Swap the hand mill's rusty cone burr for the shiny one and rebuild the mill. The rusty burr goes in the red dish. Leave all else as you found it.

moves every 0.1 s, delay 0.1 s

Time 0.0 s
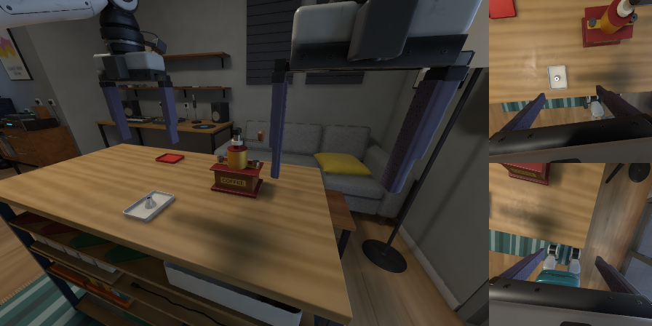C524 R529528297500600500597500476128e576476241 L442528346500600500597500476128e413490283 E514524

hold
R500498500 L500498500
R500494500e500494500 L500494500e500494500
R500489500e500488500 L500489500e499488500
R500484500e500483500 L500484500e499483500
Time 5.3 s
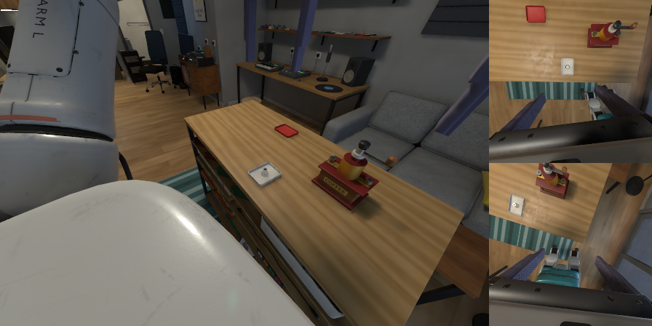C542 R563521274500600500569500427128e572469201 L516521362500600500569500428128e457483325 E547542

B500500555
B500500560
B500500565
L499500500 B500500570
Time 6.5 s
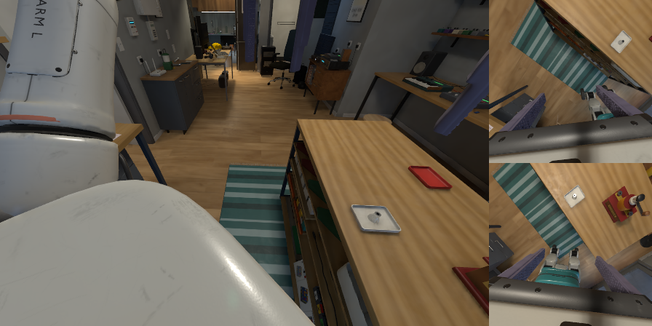C542 R562521274500600500569500427128e572469201 L515522362500600500569500428128e456483325 E547542

B500500581
B500500579
B500500576
B500500573
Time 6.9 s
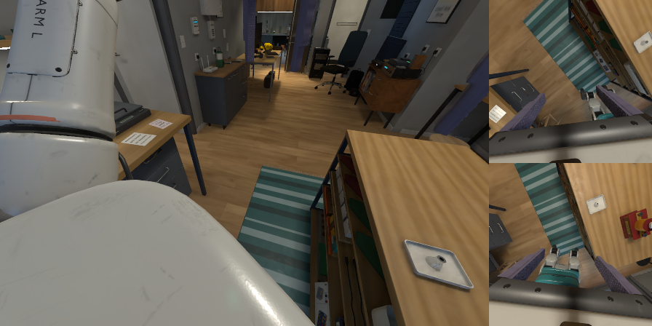C542 R562521274500600500569500427128e572469201 L515522362500600500569500428128e457483325 E547542

B500500569
B500500565
B500500560
B500500555
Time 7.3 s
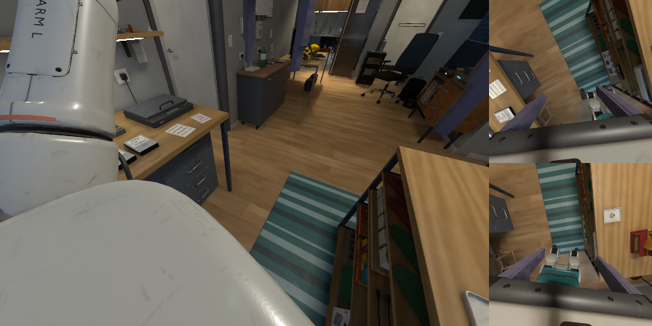C542 R562521274500600500569500427128e572469201 L515522362500600500569500428128e457483325 E547542

B500500549
L501500500 B500500543
B500500536
B500500529
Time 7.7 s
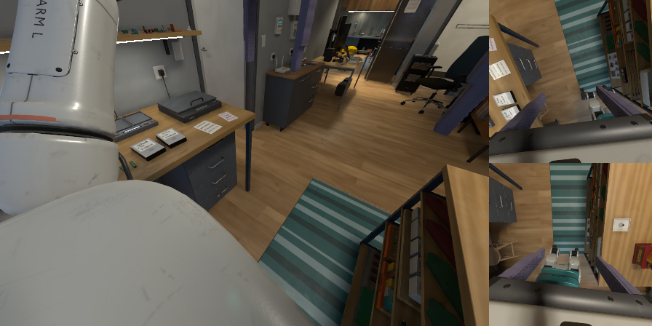C542 R562521274500600500569500427128e572469201 L516522362500600500569500428128e457483325 E547542

B500500522
R501500499 L501500499 B500500515
L502500499 B500500508
B503500503
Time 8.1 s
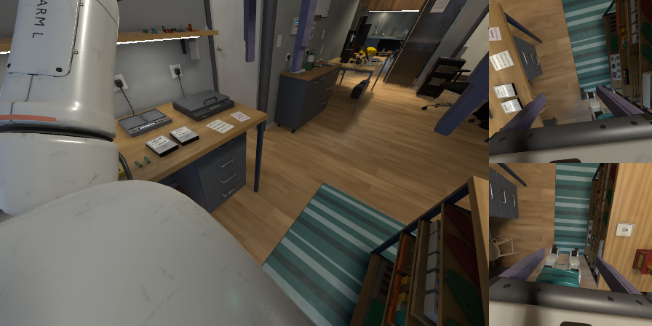C542 R563521274500600500569500427128e572470201 L516522361500600500569500428128e457483325 E547542

B512500500
B524500500
B536500500
B547500500
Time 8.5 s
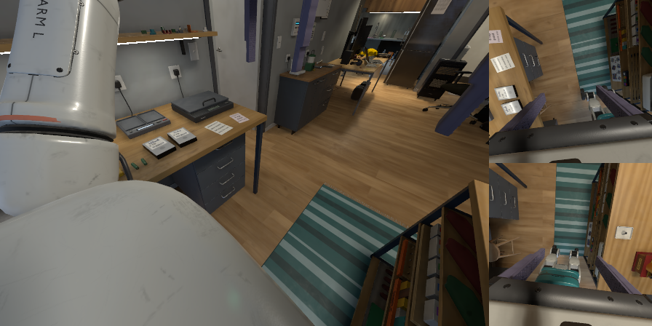C542 R563521274500600500569500427128e572470201 L516521361500600500569500428128e457483325 E547542

B555500500
B560500500
B563500500
B563500500
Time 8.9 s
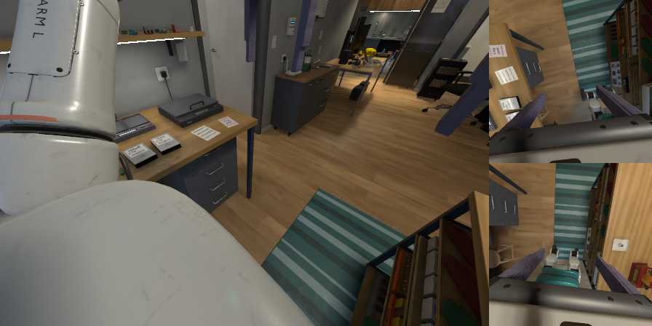C542 R563521274500600500569500427128e572469201 L516522362500600500569500428128e457483325 E547542

B560500500
B554500500
B546500500
B537500500
